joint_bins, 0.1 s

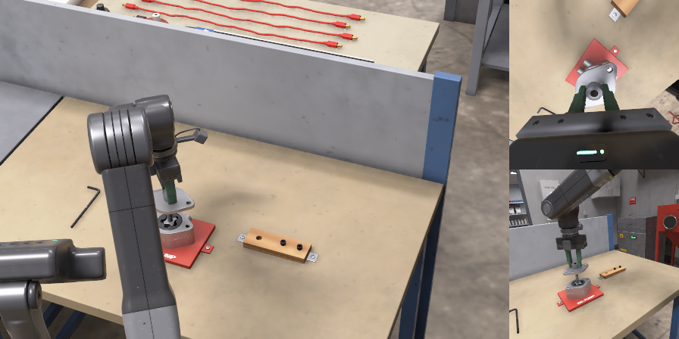R joints -33 40 75 0 65 81, 553 245 143, 1 0 -100, -73 -68 0, 29. Torso joints 481. Base. Camera -618 -512 1443, 67 31 -67, 38 -92 -5

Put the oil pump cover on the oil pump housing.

127 128 130 127 125 133 1 128 128 128 128
